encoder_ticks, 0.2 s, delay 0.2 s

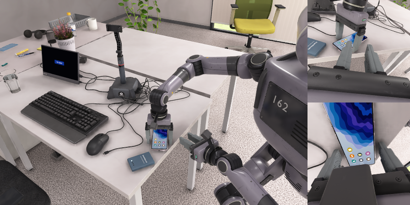R joints 58 60 -67 100 -102 81 -32, 445 -322 14, 5 11 -99, -93 38 0, 85. L joints 44 7 -77 98 -150 24 16, 373 -208 99, 26 -94 -22, -96 -26 0, 30. Torso joints 281. Camera 692 398 752, -25 -78 -58, -95 33 -3
2708,2735,1282,3181,882,2969,1689,85,2551,2126,1176,3158,336,2317,2230,30,281

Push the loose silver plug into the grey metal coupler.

2708,2735,1282,3182,881,2969,1698,58,2551,2126,1176,3158,336,2317,2230,30,281
